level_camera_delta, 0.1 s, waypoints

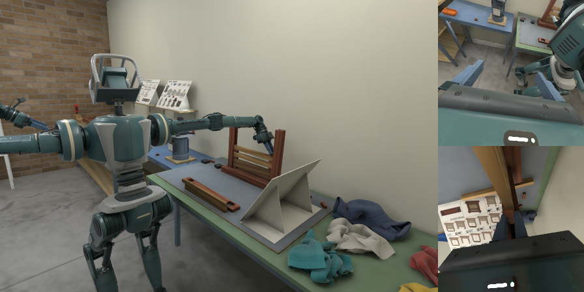R 326 386 1309, 41 80 -44, 73 0 68, 15. L -886 252 1171, 66 51 55, 64 1 -77, 110. Base. Camera 620, 1 26 96, 100 -3 0

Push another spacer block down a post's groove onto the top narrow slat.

R500504500500501500515 L500499500500499500500 B500500500
